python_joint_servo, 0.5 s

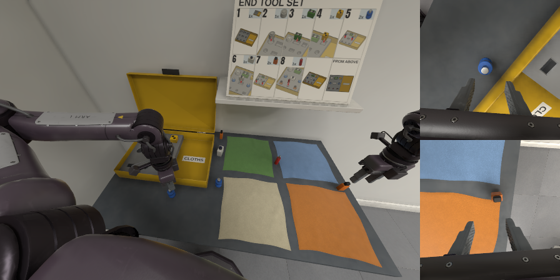R joints 114 39 -136 63 -71 29 -91, 589 -399 133, 0 0 -100, 38 -92 0, 50. L joints 120 74 -127 135 -79 0 104, 330 283 94, 0 1 -100, 70 71 0, 48. Torso joints 655. Base. Head 22 45. Camera 130 31 609, 65 26 -71, 37 -93 0
right.servo_j([1.987, 0.686, -2.367, 1.102, -1.233, 0.514, -1.587])
right.gripper.move(0.050)
left.servo_j([2.092, 1.287, -2.215, 2.352, -1.376, -0.006, 1.811])
left.gripper.move(0.048)
torso.move(0.655)
base.move(0.000, 0.000, 0.000)
head.move(0.382, 0.784)

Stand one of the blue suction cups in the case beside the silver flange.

left.servo_j([2.081, 1.305, -2.220, 2.387, -1.375, -0.029, 1.803])
